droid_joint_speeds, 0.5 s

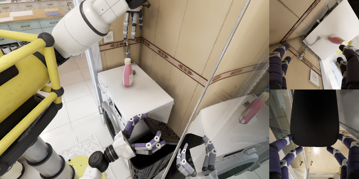R joints 40 13 -93 103 -70 -50 14, 583 269 893, 69 68 24, -70 71 -1, 180, tips 29 -99 234, 29 106 233, -29 68 235, -29 -65 234. L joints 125 2 80 105 -125 -88 -19, 311 862 1208, 0 0 -100, 0 -100 0, 202, tips 29 117 235, 29 -117 234, -29 -117 234, -29 117 234. Torso joints 625. Camera 591 -194 1592, -18 72 -67, 97 26 2

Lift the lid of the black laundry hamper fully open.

[0.18, -0.27, 0.14, -0.30, 0.13, 0.13, 0.03, 0.19, 0.000, 0.000, 0.000, 0.000, 0.000, 0.000, 0.000, 0.000, 0.000, 0.000, 0.000, 0.000, 0.00, 0.00, 0.00, 0.00, 0.00, 0.00, 0.00, 0.00, 0.000, 0.000, 0.000, 0.000, 0.000, 0.000, 0.000, 0.000, 0.000, 0.000, 0.000, 0.000, 0.000]
